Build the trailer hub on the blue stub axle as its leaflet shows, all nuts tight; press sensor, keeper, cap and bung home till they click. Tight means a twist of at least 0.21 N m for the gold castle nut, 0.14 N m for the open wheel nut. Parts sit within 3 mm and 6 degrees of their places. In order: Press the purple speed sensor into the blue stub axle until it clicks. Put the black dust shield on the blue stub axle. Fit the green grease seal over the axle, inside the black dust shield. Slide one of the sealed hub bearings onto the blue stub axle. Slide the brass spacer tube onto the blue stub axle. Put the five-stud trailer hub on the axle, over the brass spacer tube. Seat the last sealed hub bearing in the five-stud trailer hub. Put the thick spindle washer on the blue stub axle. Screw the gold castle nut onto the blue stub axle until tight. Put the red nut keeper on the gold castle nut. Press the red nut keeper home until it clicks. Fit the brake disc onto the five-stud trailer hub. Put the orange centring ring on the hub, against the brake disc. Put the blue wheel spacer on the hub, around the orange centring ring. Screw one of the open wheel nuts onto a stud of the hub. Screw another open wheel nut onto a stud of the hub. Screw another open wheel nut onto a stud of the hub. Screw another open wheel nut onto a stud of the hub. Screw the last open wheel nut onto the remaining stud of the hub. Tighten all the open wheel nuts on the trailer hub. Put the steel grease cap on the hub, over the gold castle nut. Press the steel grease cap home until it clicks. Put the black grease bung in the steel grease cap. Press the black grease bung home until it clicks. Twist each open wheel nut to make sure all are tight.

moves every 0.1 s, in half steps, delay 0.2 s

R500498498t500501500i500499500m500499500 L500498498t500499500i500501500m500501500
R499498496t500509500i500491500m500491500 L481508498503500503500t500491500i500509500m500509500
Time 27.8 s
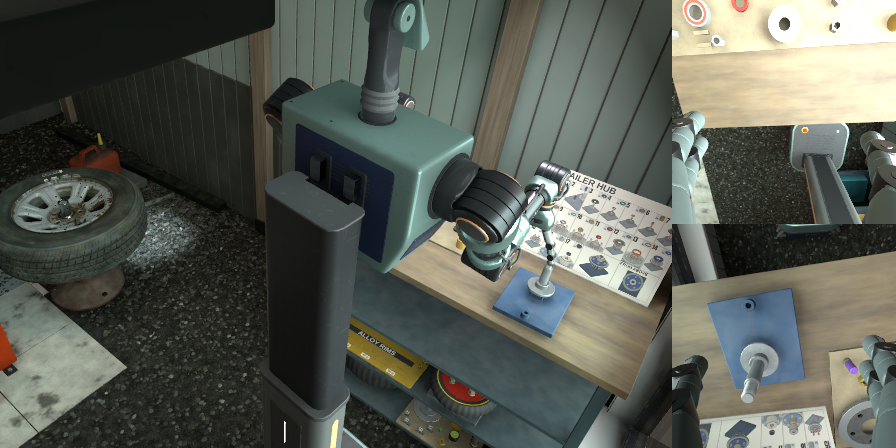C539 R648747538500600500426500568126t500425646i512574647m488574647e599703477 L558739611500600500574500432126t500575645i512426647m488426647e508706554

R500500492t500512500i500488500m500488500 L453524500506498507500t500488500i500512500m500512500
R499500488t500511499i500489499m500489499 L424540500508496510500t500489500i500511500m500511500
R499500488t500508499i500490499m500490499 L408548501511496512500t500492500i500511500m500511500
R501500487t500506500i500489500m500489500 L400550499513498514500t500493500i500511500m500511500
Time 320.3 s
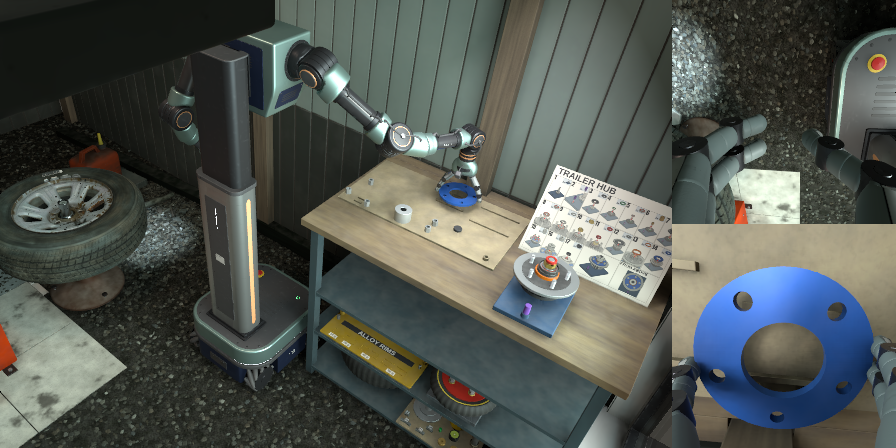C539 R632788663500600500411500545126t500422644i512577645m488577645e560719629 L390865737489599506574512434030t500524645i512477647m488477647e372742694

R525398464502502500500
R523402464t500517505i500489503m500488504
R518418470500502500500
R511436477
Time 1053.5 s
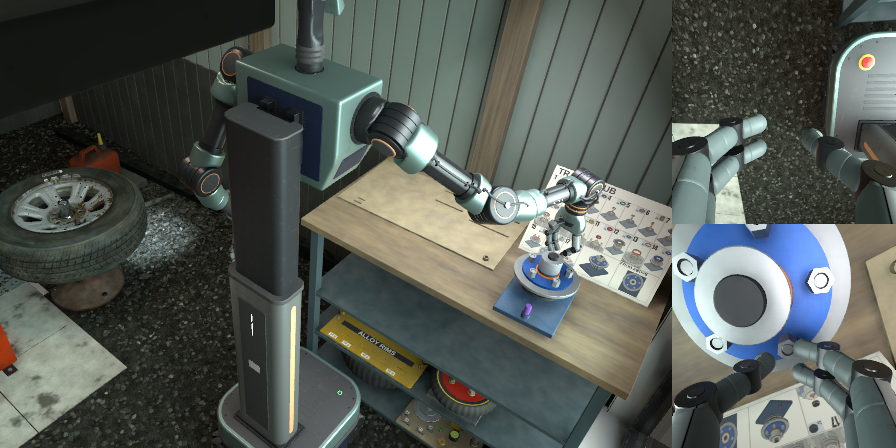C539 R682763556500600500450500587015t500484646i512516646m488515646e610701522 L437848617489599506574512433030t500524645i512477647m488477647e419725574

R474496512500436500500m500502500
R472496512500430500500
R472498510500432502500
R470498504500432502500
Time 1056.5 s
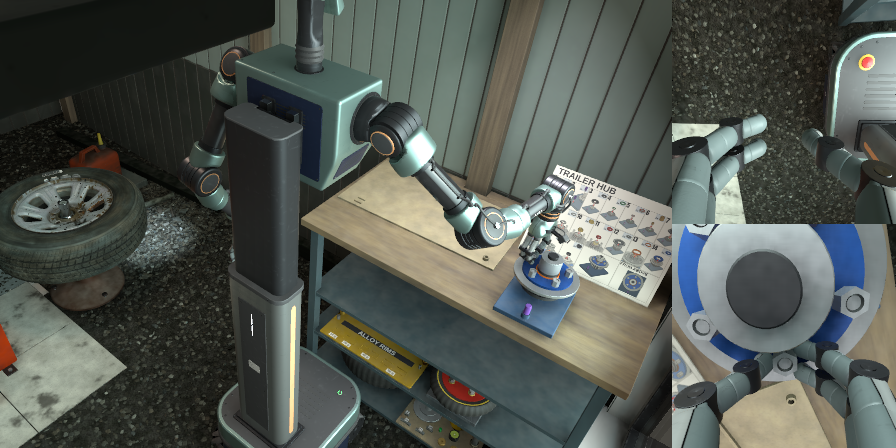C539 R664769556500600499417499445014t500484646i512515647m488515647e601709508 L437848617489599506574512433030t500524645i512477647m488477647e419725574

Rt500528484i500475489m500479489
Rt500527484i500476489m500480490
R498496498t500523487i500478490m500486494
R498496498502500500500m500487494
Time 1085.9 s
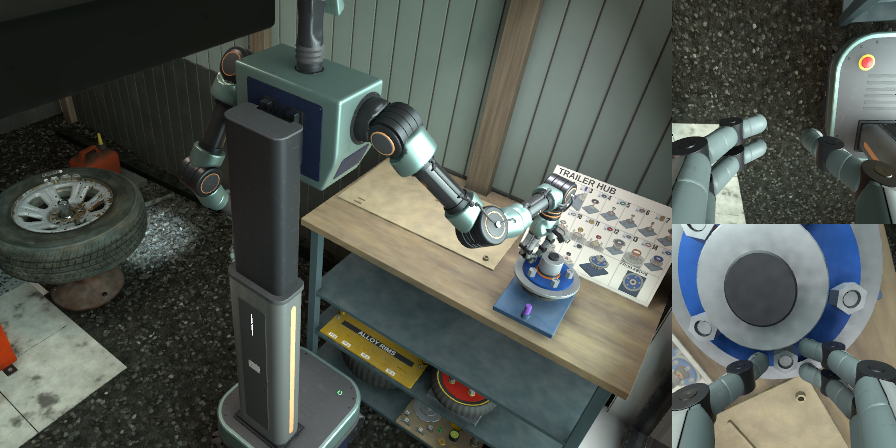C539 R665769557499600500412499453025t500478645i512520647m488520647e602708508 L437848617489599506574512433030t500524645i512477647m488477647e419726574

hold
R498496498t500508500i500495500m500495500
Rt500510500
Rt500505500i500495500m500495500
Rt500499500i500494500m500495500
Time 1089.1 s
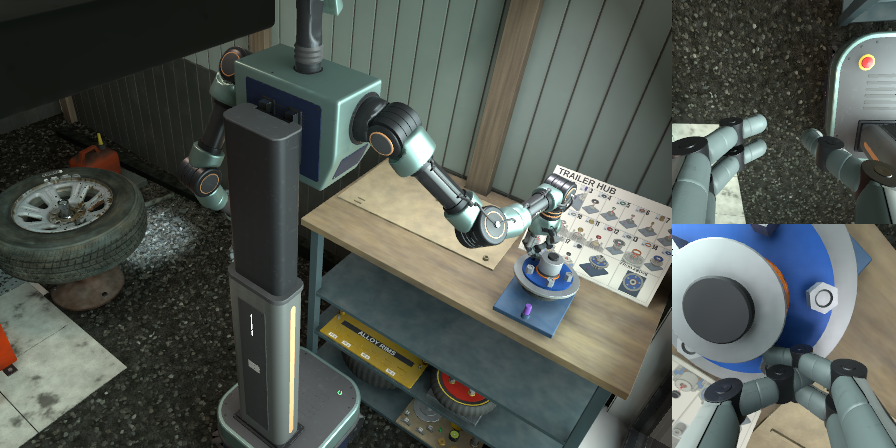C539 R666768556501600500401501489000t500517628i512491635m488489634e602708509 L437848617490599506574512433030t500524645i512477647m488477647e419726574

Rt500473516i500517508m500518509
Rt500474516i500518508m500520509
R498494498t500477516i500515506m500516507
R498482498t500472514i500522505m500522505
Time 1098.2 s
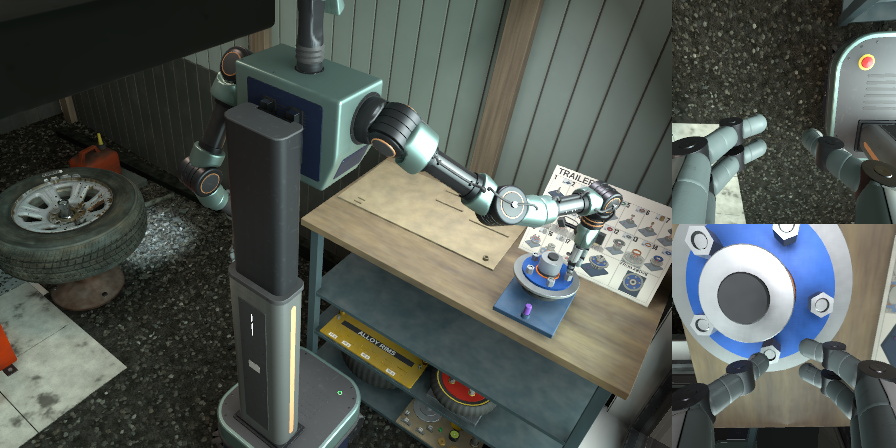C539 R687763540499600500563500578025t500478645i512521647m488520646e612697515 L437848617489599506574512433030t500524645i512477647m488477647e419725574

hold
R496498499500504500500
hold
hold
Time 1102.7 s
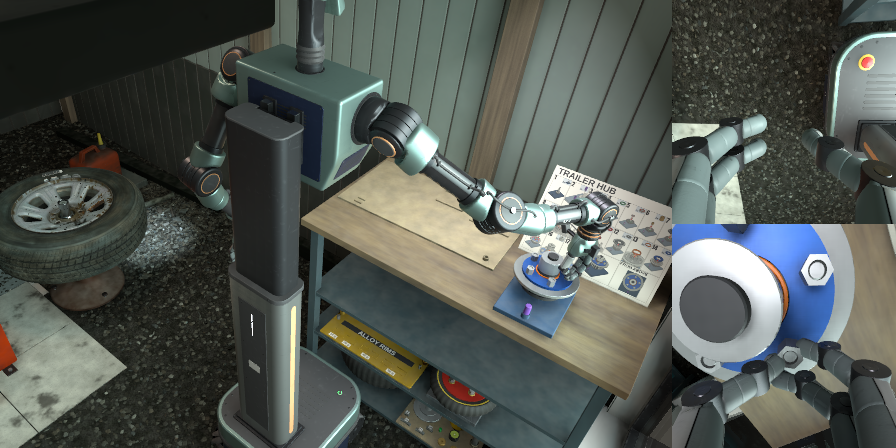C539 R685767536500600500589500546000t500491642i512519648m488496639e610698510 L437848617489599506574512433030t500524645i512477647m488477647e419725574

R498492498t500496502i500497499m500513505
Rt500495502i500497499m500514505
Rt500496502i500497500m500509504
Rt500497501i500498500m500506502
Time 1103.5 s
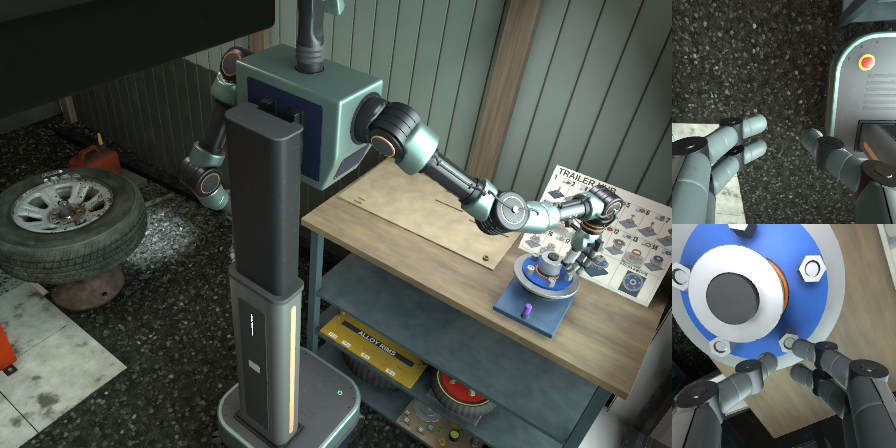C539 R685762535500600500589500546011t500486645i512515647m488513646e611697508 L437848617489599506574512433030t500524645i512477647m488477647e419725574

R496450501
R490440500500512500500
R478456503500532500500
R472476504500550502500
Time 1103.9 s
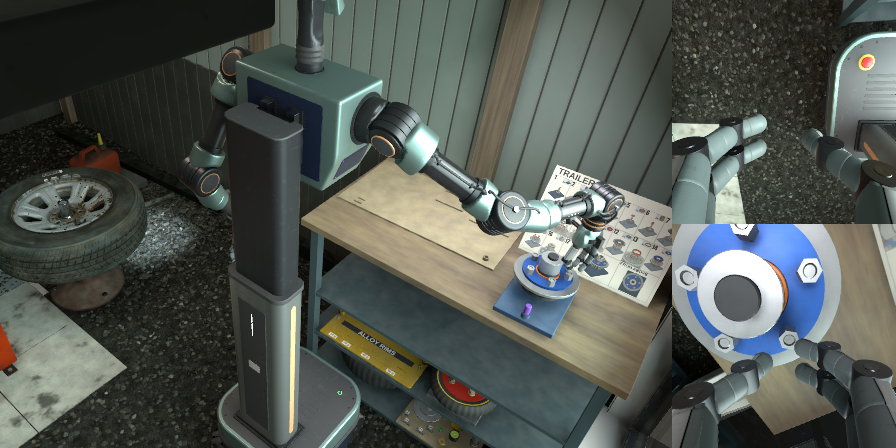C539 R685758535500600500589500546021t500480645i512518647m488518647e611695506 L437848617489599506574512433030t500524645i512477647m488477647e419725574

R471488506500562502500
R471496506500568500500
R469498507500568500500
R467498507500568500500
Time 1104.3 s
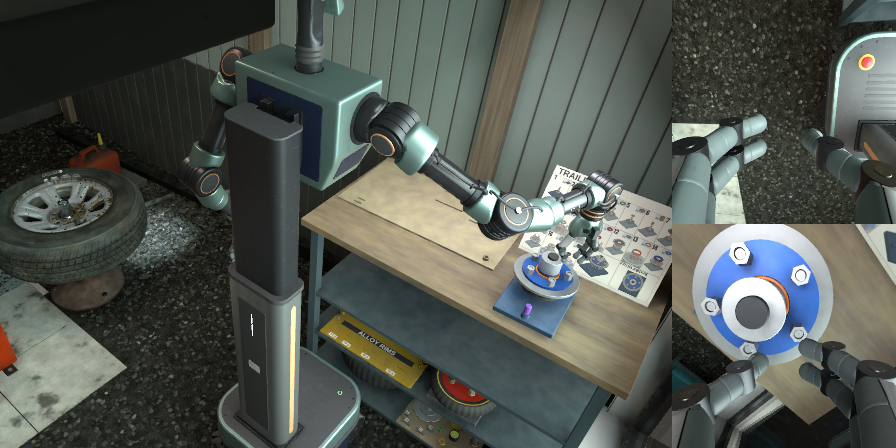C539 R681752536500600500599500515025t500478645i512520647m488520647e610694500 L437848617489599506574512433030t500524645i512477647m488477647e419725574

R465496508500568500500
R467496507500568500500
R467498507500568500500
R467498507500568500500
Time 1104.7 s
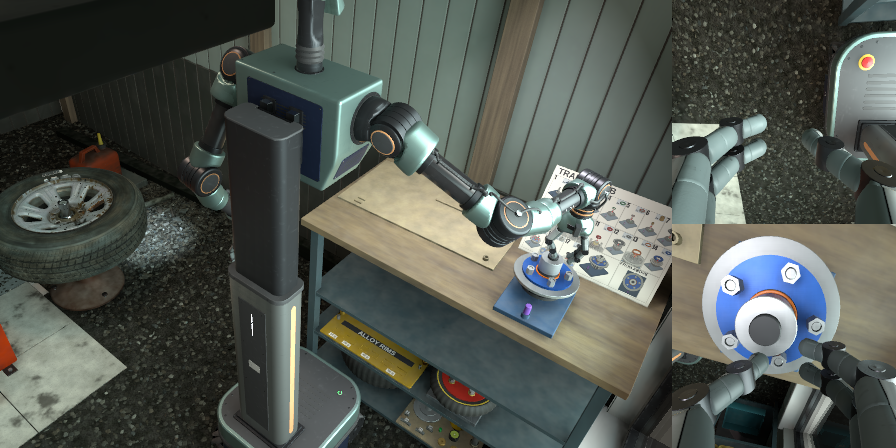C539 R675752538500600500594500467025t500478645i512520647m488520647e608693494 L437848617489599506574512433030t500524645i512477647m488477647e419725574

R467498507500568500500
R467496507500570500500
R467496507502566500500
R469498507502568502500
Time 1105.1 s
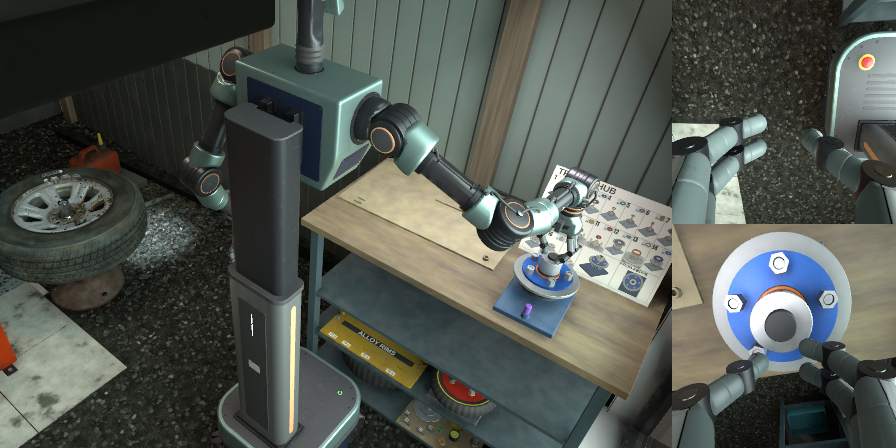C539 R668752540500600500567500426025t500478645i512520647m488520647e607690489 L437848617489599506574512433030t500524645i512477647m488477647e419725574

R471498506500568502500
R473504508500564500500
R473518508500552500500
R478534505500536500500
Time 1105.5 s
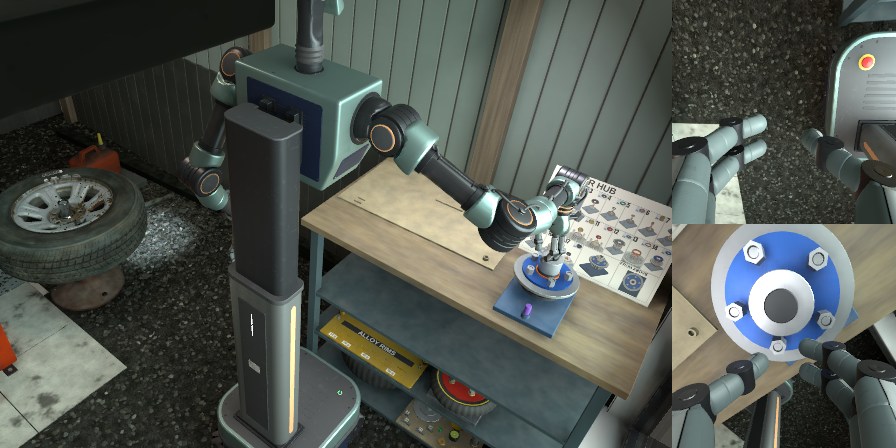C539 R662752541500600500525500403025t500478645i512520647m488520647e606687485 L437848617489599506574512433030t500524645i512477647m488477647e419725574

R486548501
R496544501500504500500
R498522500
R498504500
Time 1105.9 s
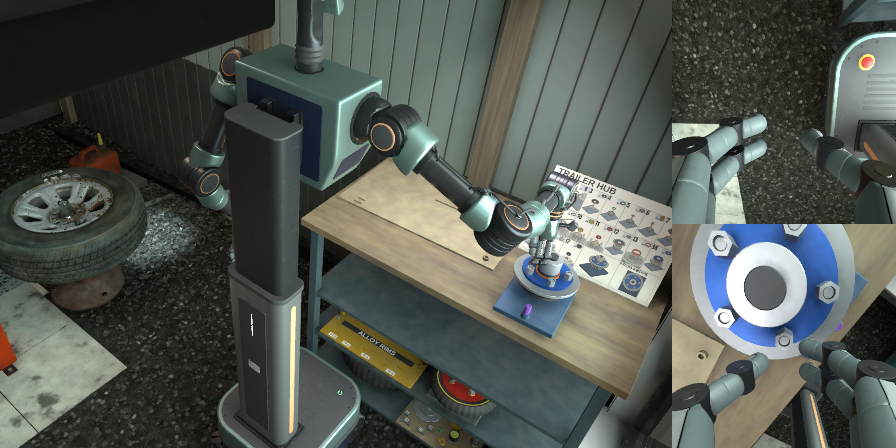C539 R658759542500600500498500400025t500478645i512520647m488520647e604691484 L437848617489599506574512433030t500524645i512477647m488477647e419725574

hold
hold
R498512500
R498528502
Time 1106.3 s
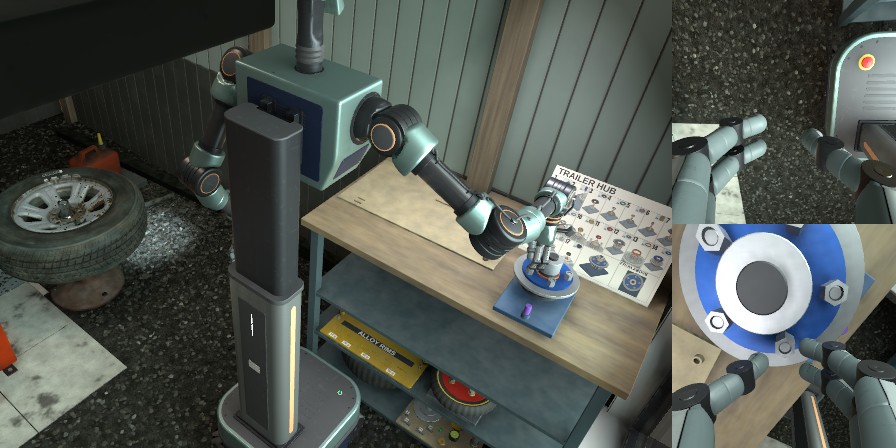C539 R658762542500600500498500400025t500478645i512520647m488520647e603694486 L437848617489599506574512433030t500524645i512477647m488477647e419725574

R498534502
R498528502
R498516500
hold
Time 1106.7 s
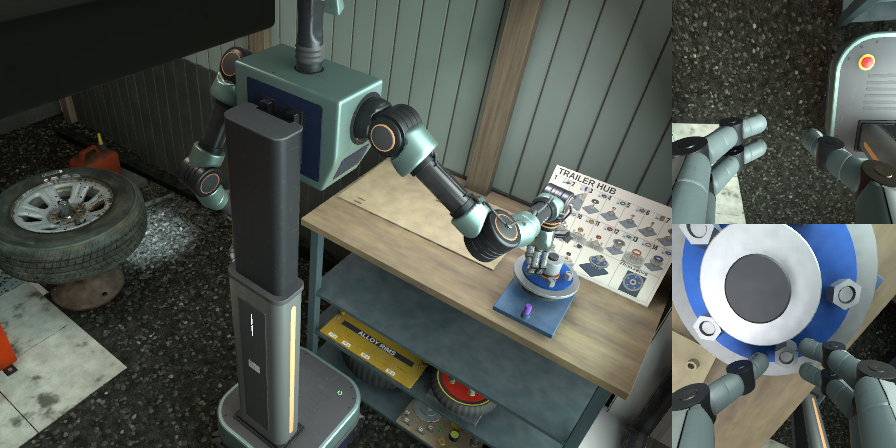C539 R658768543500600500498500400025t500478645i512520647m488520647e601698488 L437848617489599506574512433030t500524645i512477647m488477647e419725574

hold
hold
Rt500508500i500494500m500494500
R500496500t500510500
Rt500505500i500494500m500494500
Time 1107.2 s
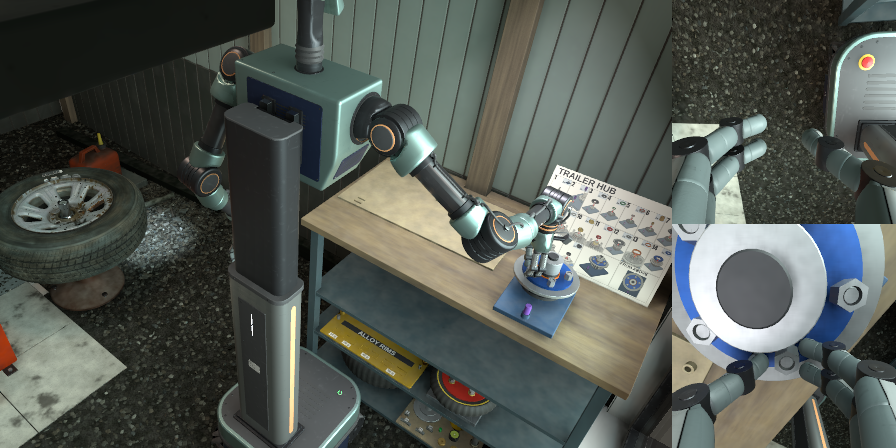C539 R658769543500600500498500400025t500479645i512520647m488520647e601700489 L437848617489599506574512433030t500524645i512477647m488477647e419725574

Rt500505500i500500499m500494499
Rt500507498i500494498m500494498
Rt500518491i500485494m500486494
R498498498t500528483i500476489m500478489
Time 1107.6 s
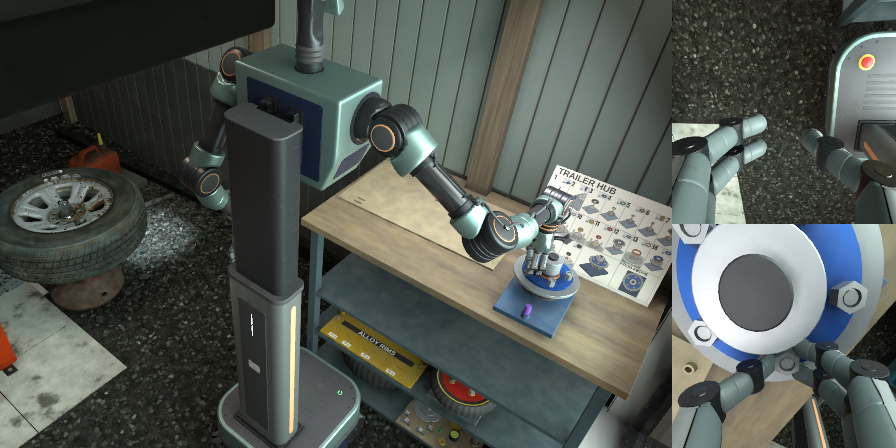C539 R658769543500600500498500400010t500487646i512515646m488513647e601700489 L437848617489599506574512433030t500524645i512477647m488477647e419725574

Ri500476489
Rt500523486i500478490m500484492
Rt500520489i500481492m500486494
Rm500487494
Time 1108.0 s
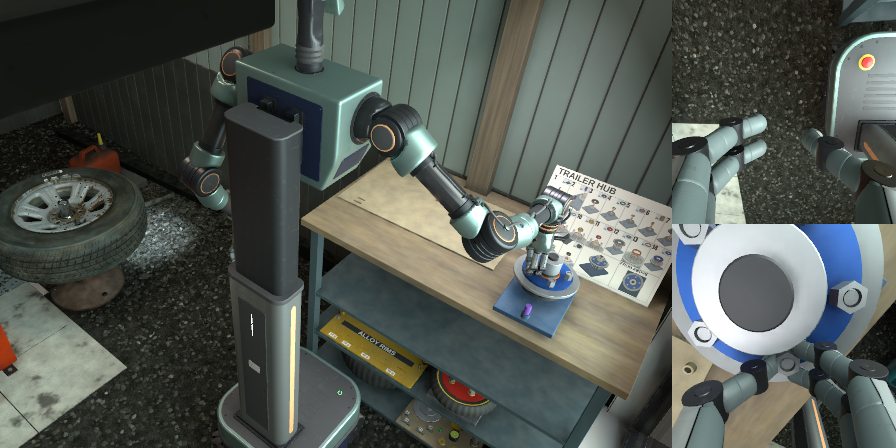C539 R658769543500600500498500400004t500490644i512514646m488509645e601700489 L437848617489599506574512433030t500524645i512477647m488477647e419725574

Rt500520489i500482492
Rt500522488i500479491m500485493
Rt500525485i500477489m500483491
R498498498500506500500t500528483i500475488m500480490
R498498500500514500500
R498498500500520500500t500529482i500474487
R498498498502524500500
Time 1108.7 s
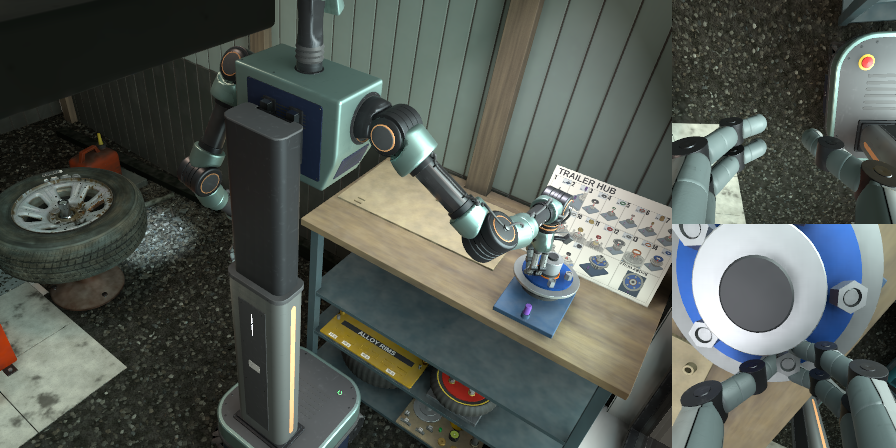C539 R659769543500600500497500400006t500489645i512514646m488510645e601700489 L437848617489599506574512433030t500524645i512477647m488477647e419725574

R498498500502524500500t500526484
R498498498502524500500i500476489
R498498498502522500500
R498498498502522500500t500525485i500477489m500481490
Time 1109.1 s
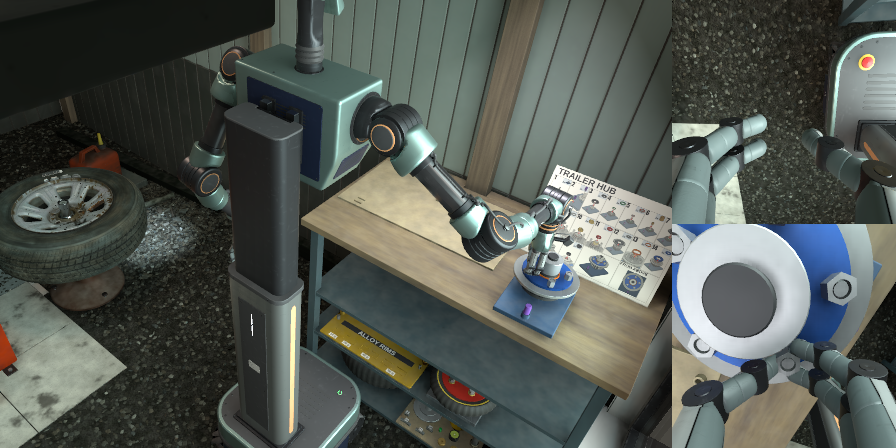C539 R659769543500600500481500402004t500490644i512513646m488509645e601700489 L437848617489599506574512433030t500524645i512477647m488477647e419725574

R498498498500524500500
R498500498502526500500
R498498498502520500500
hold
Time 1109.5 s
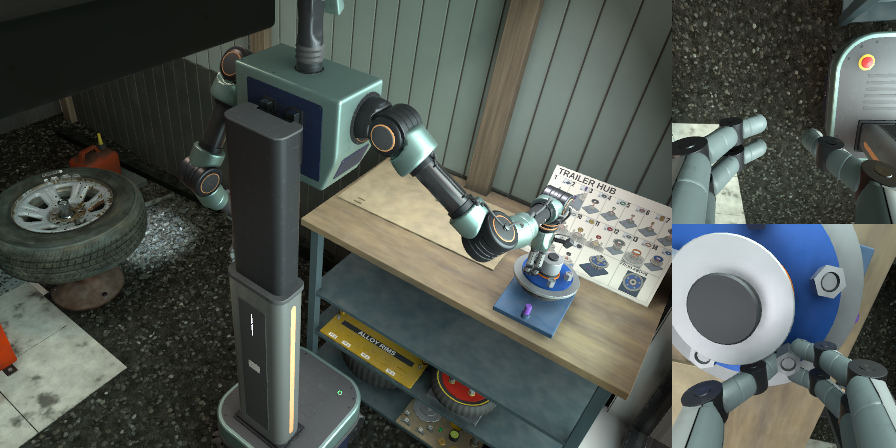C539 R659769543500600499466500406005t500489644i512514647m488510646e601700490 L437848617489599506574512433030t500524645i512477647m488477647e419725574

Rm500492496
Rt500523487i500477490m500498499
Rt500522488i500478491m500499500
R500498490t500512495i500489496
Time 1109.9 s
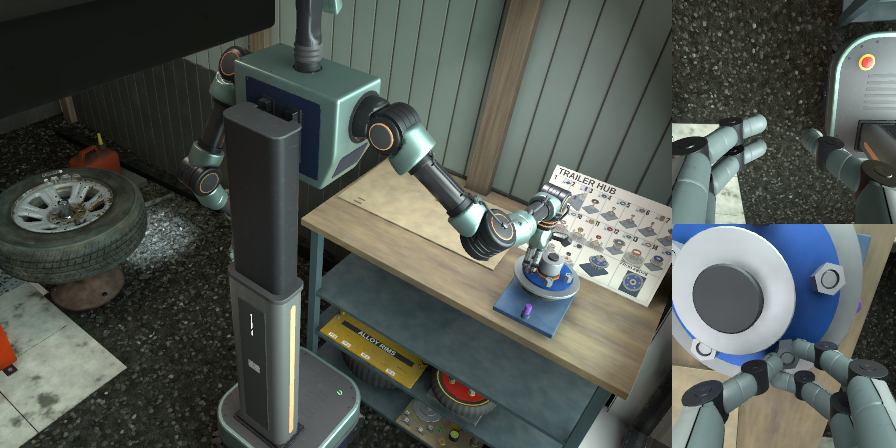C539 R658768545501600500459500409000t500491644i512514646m488495639e601700490 L436849617490599506574512433030t500524645i512477647m488477647e419725574

R496482499t500501500i500499500m500500499
R495470503t500499500i500501500m500501500
R495464503t500500499i500500499m500502500
R494474501m500503501
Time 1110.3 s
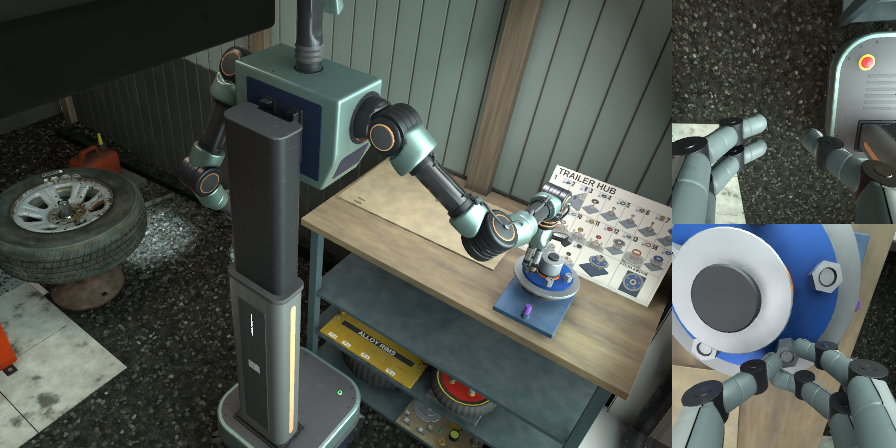C539 R658767545500600500458500409000t500489645i512516647m488495639e601700489 L437848617489599506574512433030t500524645i512477647m488477647e419726574

R494486501t500497500i500499499m500511504
Rt500497501i500499500m500514506
Rt500497501m500513506
R500498500t500498501m500509503
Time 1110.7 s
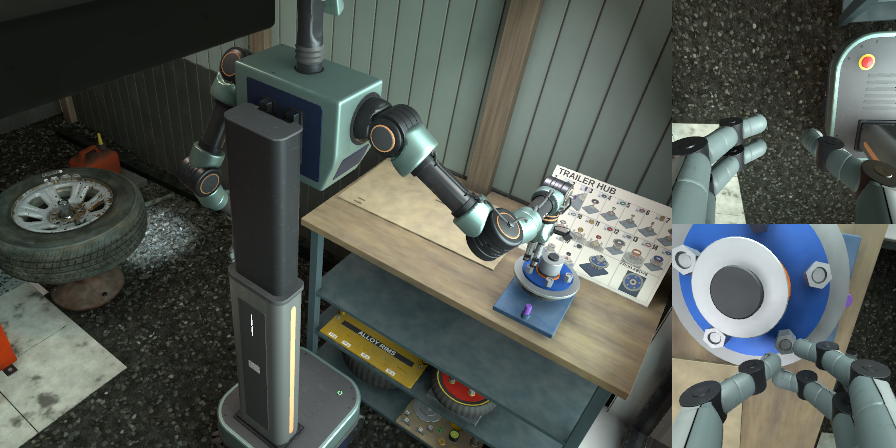C539 R657762545500600500458500409001t500488644i512515646m488499640e602696488 L437848616489599506574512433030t500524645i512477647m488477647e419725574

Rt500498501m500505502
Rm500503501
R498480500t500493500i500506500m500508501
R500448500
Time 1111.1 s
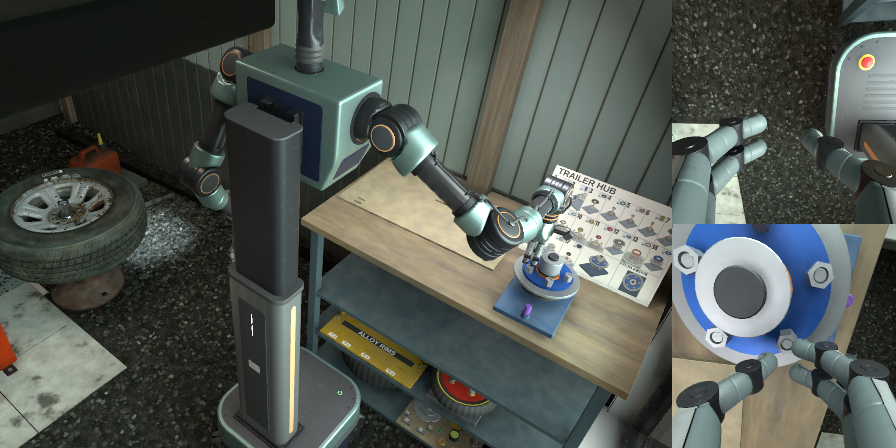C539 R658762545500600500458500409011t500486645i512515647m488512646e603696488 L437848617489599506574512433030t500524645i512477647m488477647e419725574

R505438497500486500500t500495500
R513456493500462500500
R517480494500442500500
R519494494500434500500
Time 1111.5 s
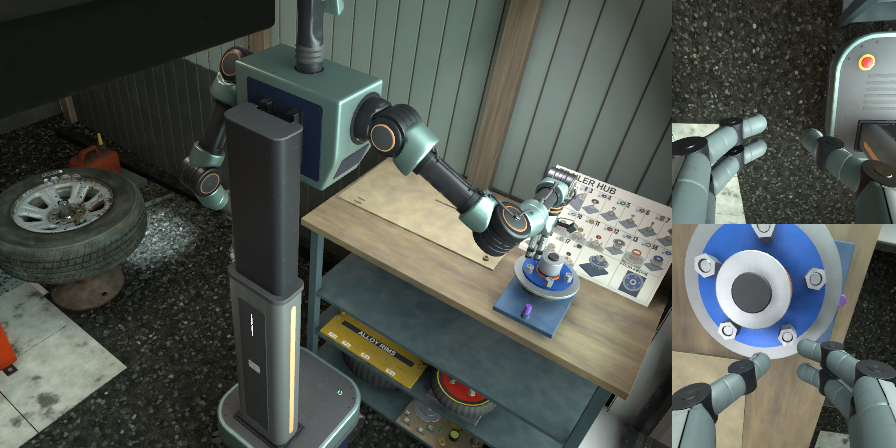C539 R658754545500600500461500408023t500479645i512520647m488519647e605690486 L437848617489599506574512433030t500524645i512477647m488477647e419725574

R519498494500430500500
R521498491500430500500
R523498491500428500500
R521498491500428500500
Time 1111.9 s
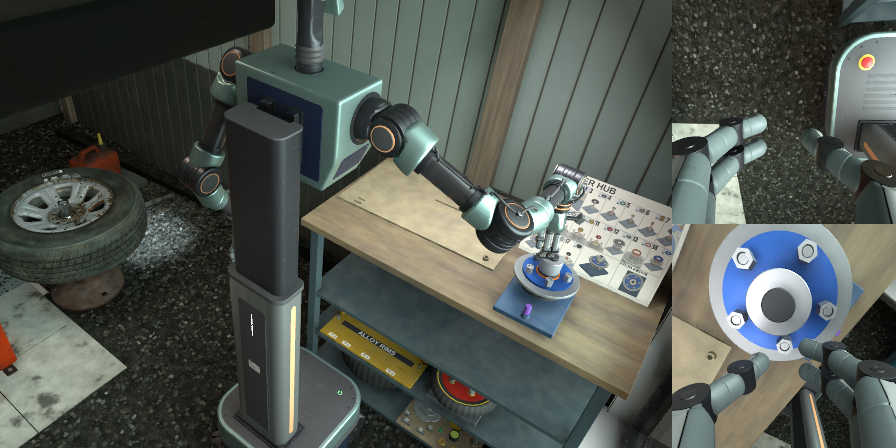C539 R663752543500600500505500400024t500479645i512520647m488520647e606690487 L437848617489599506574512433030t500524645i512477647m488477647e419725574

R521498493500430498500
R523496493500428498500
R521498491500428500500
R523498491500428500500
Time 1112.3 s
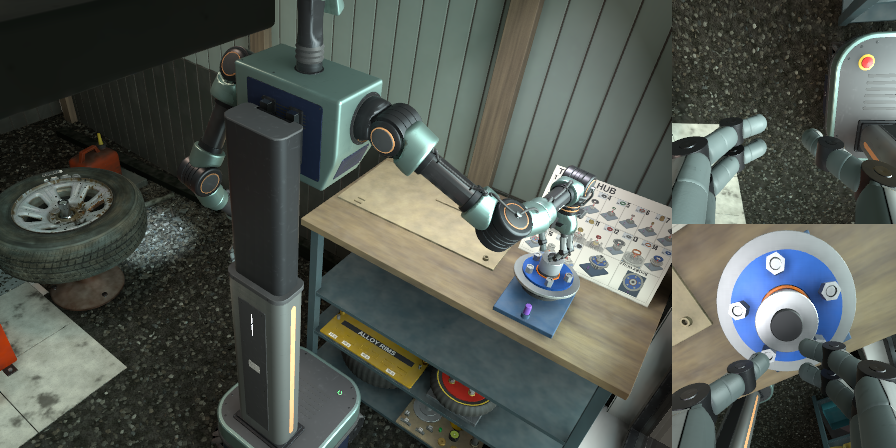C539 R668752541500600500555500416024t500479645i512520647m488520647e607692490 L437848617489599506574512433030t500524645i512477647m488477647e419725574

R523498491500430500500
R523496493500430498500
R521496493500428498500
R521498491500428500500
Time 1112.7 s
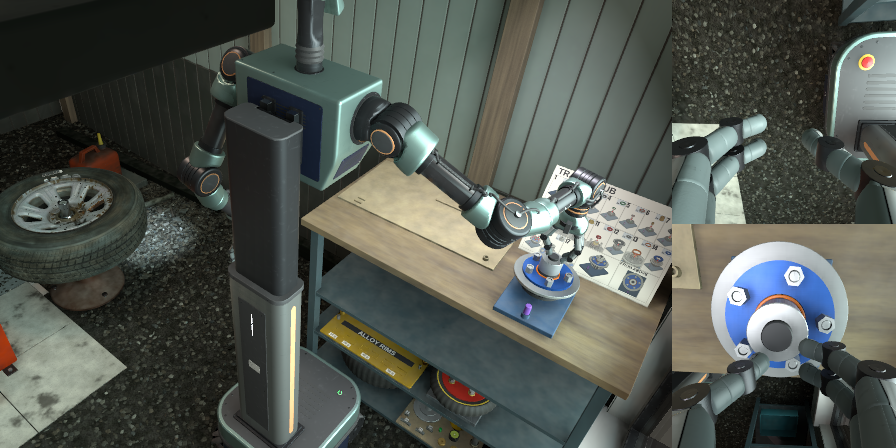C539 R673752540499600500589501454024t500479645i512520647m488520647e608693494 L437848617489599506574512433030t500524645i512477647m488477647e419725574

R523498491500428500500
R523498491502428500500
R521496493502428498500
R517496494500428498500
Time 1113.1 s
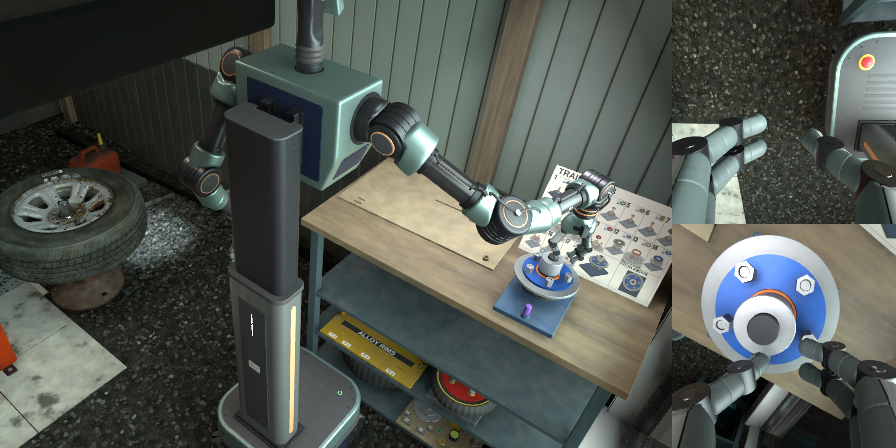C539 R678752538499600500600501504024t500479645i512520647m488520647e609694498 L437848617489599506574512433030t500524645i512477647m488477647e419725574

R517504492500432498500
R519514492500440500500
R515530495500458500500
R506548499
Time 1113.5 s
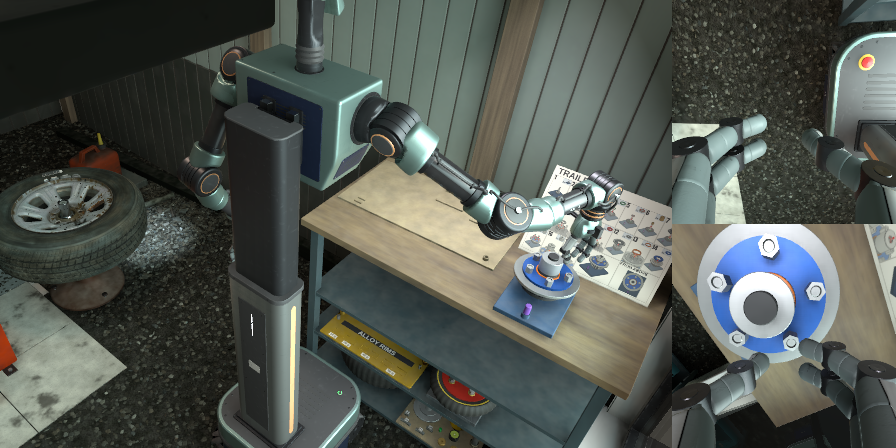C539 R683753536500600500585500552024t500479645i512520647m488520647e611694502 L437848617489599506574512433030t500524645i512477647m488477647e419725574

R500548498500494498500
R498522498
hold
hold
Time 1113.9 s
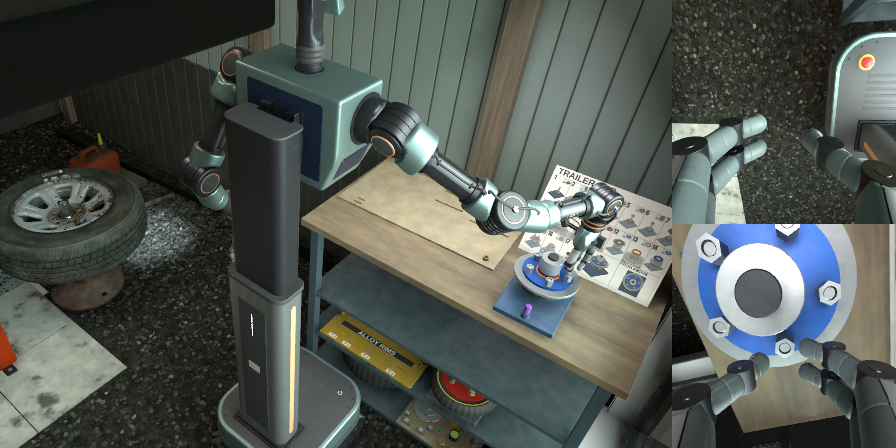C539 R685762536500600500574500567024t500479645i512520647m488520647e611697508 L437848617489599506574512433030t500524645i512477647m488477647e419725574

hold
hold
hold
R498496500
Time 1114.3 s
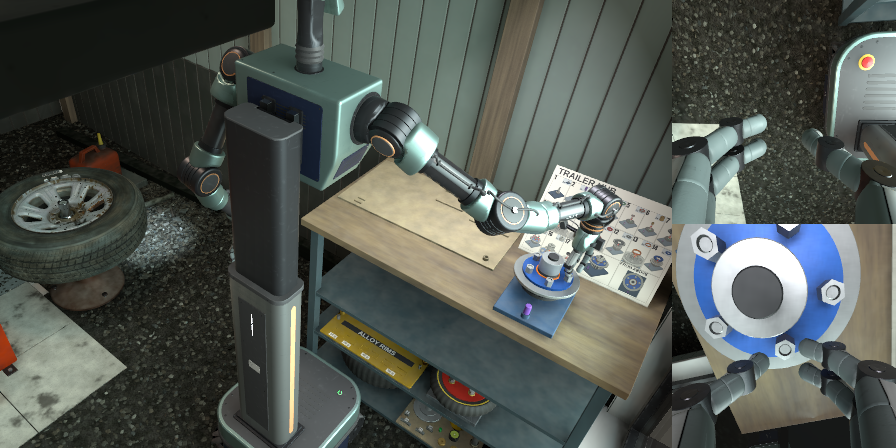C539 R685762535500600500574500567024t500479645i512520647m488520647e611697508 L437848617489599506574512433030t500524645i512477647m488477647e419725574

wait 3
R498512498500502500500
R497528497500504500500
R496532499500504500500
R496526499
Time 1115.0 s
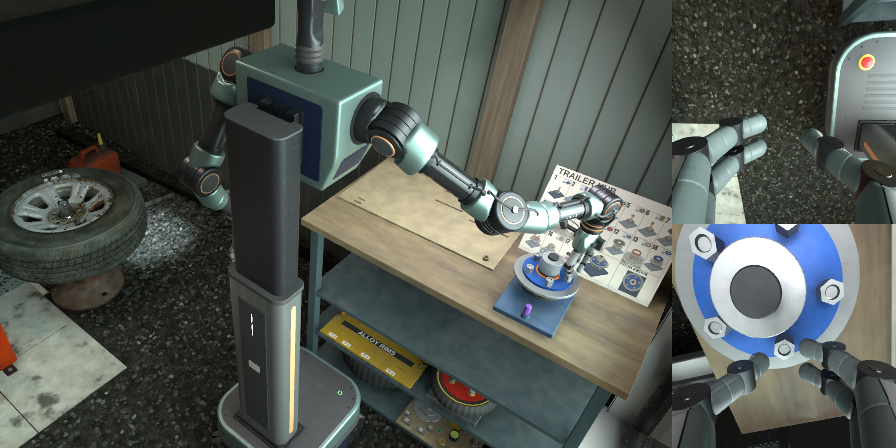C539 R685763535500600500574500567024t500479645i512520647m488520647e611697508 L437848617489599506574512433030t500524645i512477647m488477647e419725574

R496514499
R496504499
hold
hold
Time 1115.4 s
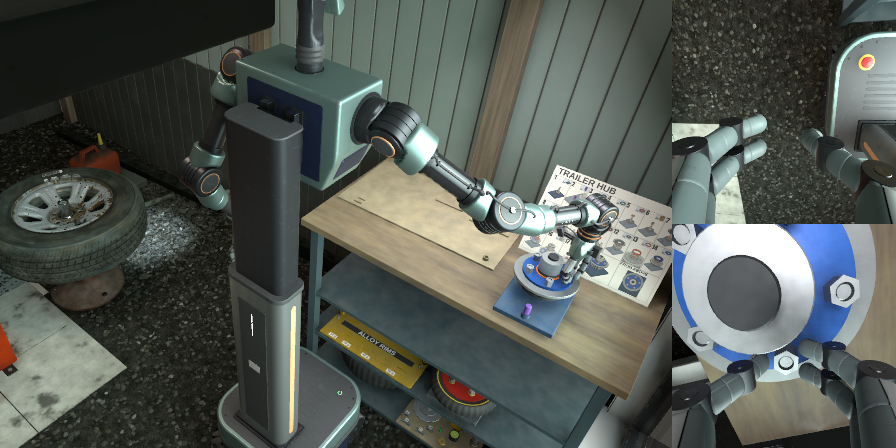C539 R685769535500600500575500566024t500479645i512520647m488520647e610698511 L437848617489599506574512433030t500524645i512477647m488477647e419725574

Rt500504500i500496500m500496500
Rt500505500i500490500m500495500
Rt500505500i500495500m500495500
Rt500505500i500499500m500495500
Rt500505500i500501499m500495500
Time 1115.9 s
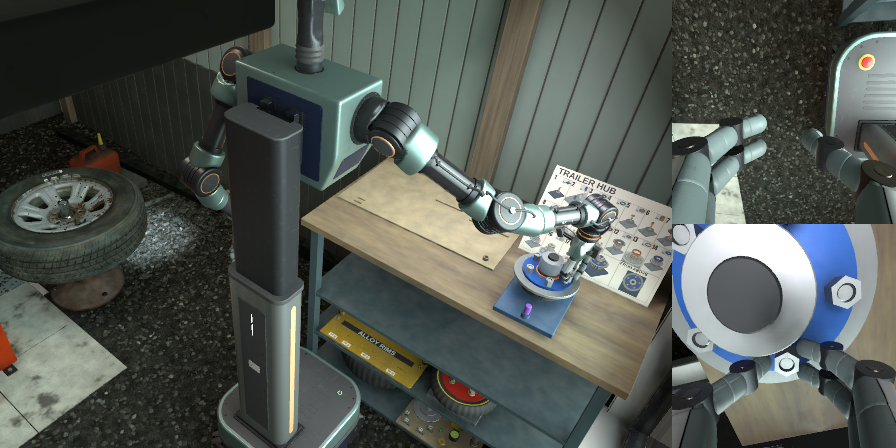C539 R685769535500600500575500566019t500482645i512517647m488517647e610699511 L437848617489599506574512433030t500524645i512477647m488477647e419725574

Rt500505498i500494498m500496499
Rt500514493i500484494m500489495
Rt500523487i500477490m500483491
Rt500526486i500476490m500481491
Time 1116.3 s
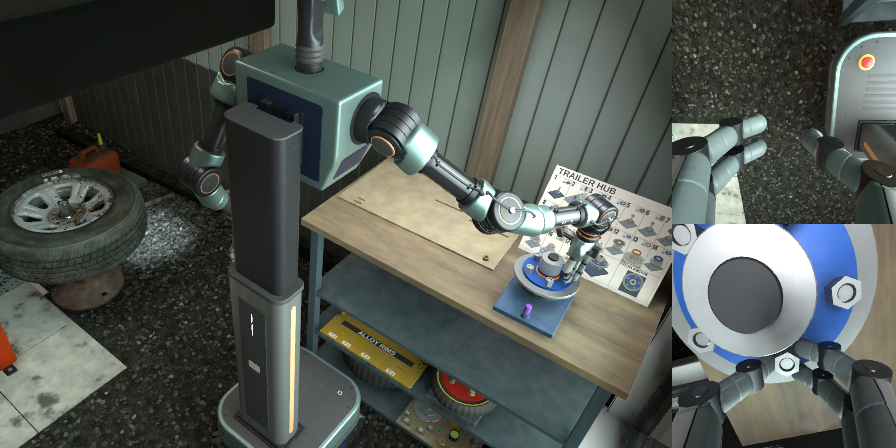C539 R685769535500600500575500566012t500485646i512517647m488513647e610699511 L437848617489599506574512433030t500524645i512477647m488477647e419725574

Rt500522487i500479491
Rt500522488i500480491
Rm500484492
hold
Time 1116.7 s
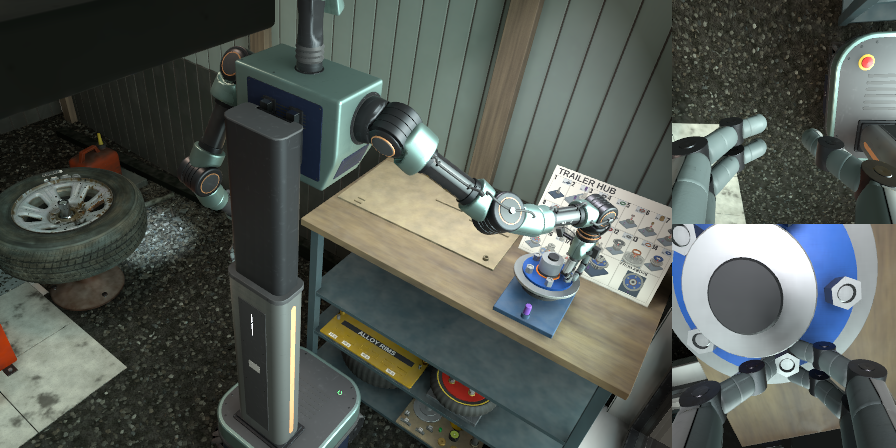C539 R685769535500600501575500566005t500489644i512513646m488509645e610699510 L437848617489599506574512433030t500524645i512477647m488477647e419725574

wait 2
R498496500498504500500t500526484i500476488m500481490
R498496500498510500500t500529481i500474486m500478488
R498498500500518500500t500531479i500470484m500478487
R500506510500524500500t500530480i500471485m500492495
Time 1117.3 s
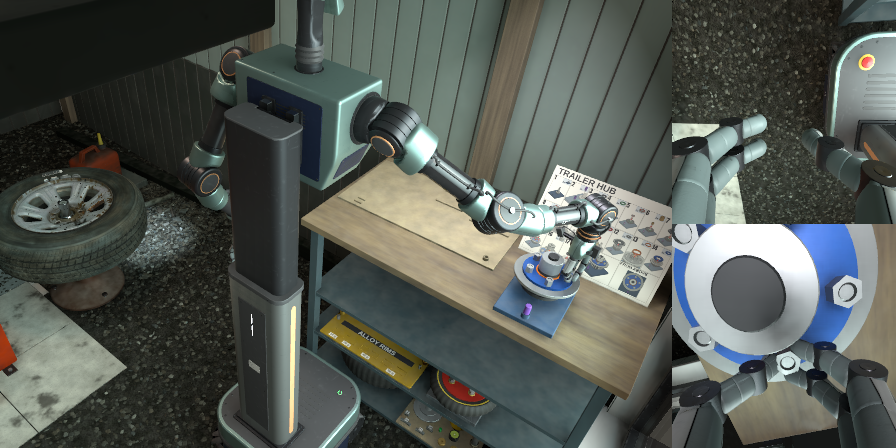C539 R685768534500600499576500565000t500490643i512513646m488500641e610699510 L437848617490599506574512433030t500524645i512477647m488477647e419725574

R507512515500528498500t500523487m500502502
R507514503497528503500t500505500i500473486m500504504
R502504500498524500500t500480513i500509505m500525514
R493504495500520500500t500473516i500520511m500527514
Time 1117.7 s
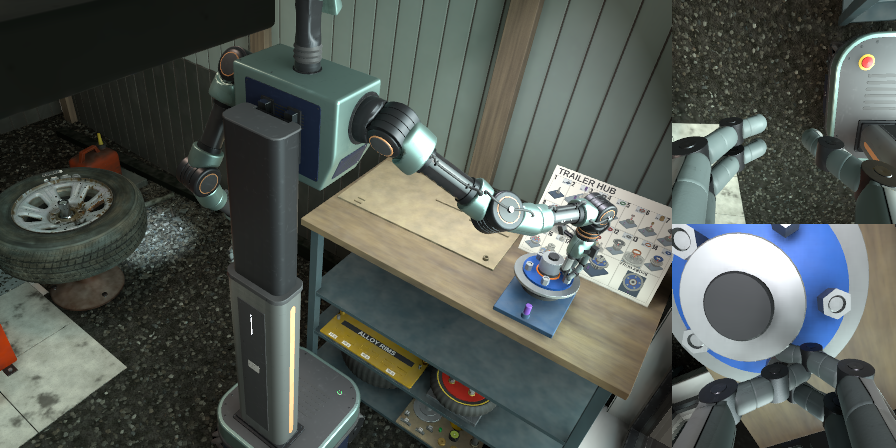C539 R685769536500600500585500553000t500514629i512494638m488486633e610699511 L437848617490599506574512433030t500524645i512477647m488477647e418725574

Ri500521511m500530514
Rt500484508m500529512
Rt500485507i500505502m500525510
Rt500486505i500501500m500522508
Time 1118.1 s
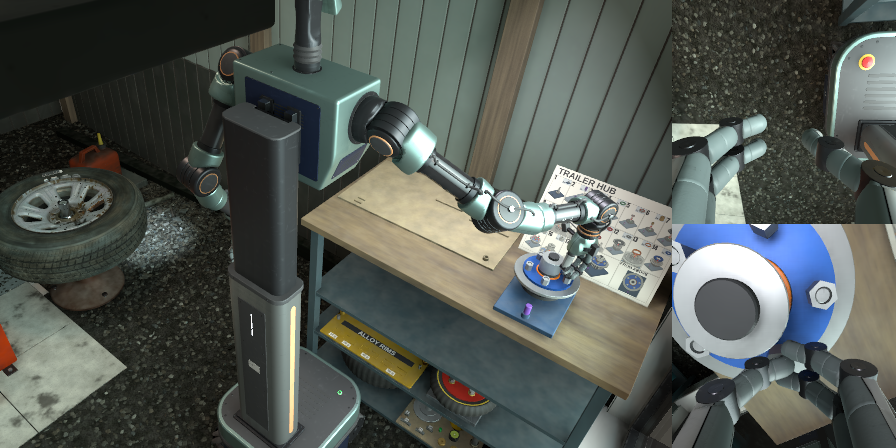C539 R684766535501600500590499544000t500498640i512508646m488501642e610698510 L436848617490599506574512433030t500524645i512477647m488477647e419725574

Rt500485504m500505501
Rt500485505m500492497
Rt500485506m500489497
R502500498500500500500t500485507
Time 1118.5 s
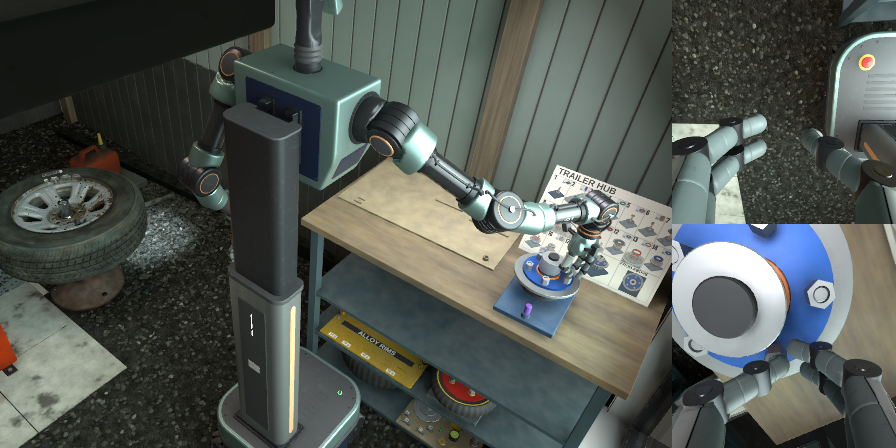C539 R685767535501600500590499543003t500495640i512511647m488520649e610698510 L437848617490599506574512433030t500524645i512477647m488477647e419725574

Rt500485508m500496499
Rt500487507
R494508499
Rt500491505
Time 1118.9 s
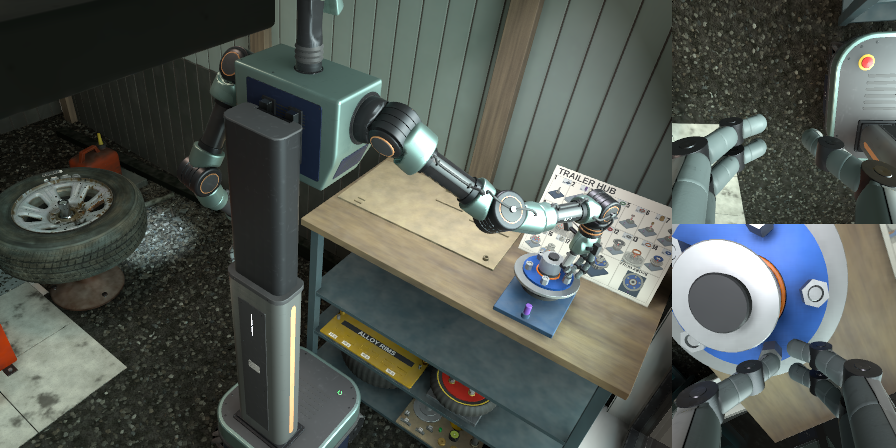C539 R686766535501600500590499543006t500488644i512511647m488511647e611698510 L437848617490599506574512433030t500524645i512477647m488477647e419725574

Rt500488504i500503500m500503500
R494500499t500487504i500504500
R494484499t500486503i500503500m500503500
R494474499
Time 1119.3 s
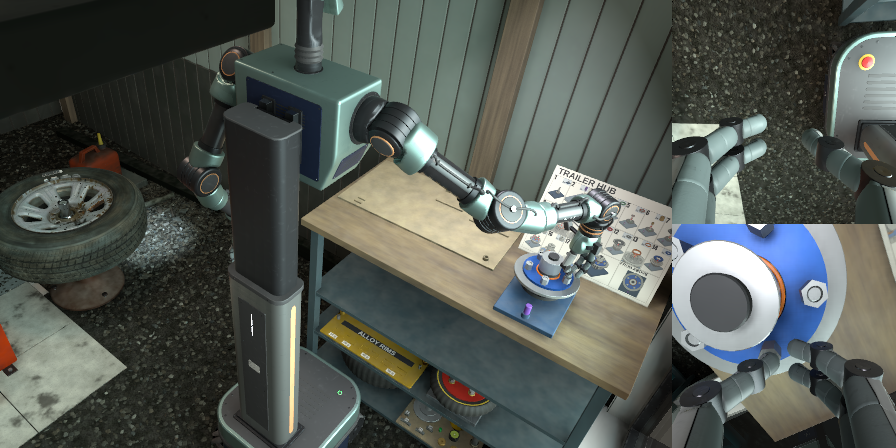C539 R686765535501600500590499543008t500487645i512512647m488512647e611697510 L437848617490599506574512433030t500524645i512477647m488477647e419725574

R494470499t500497501
R496476499t500507498
Rt500509498
R496496501t500507498
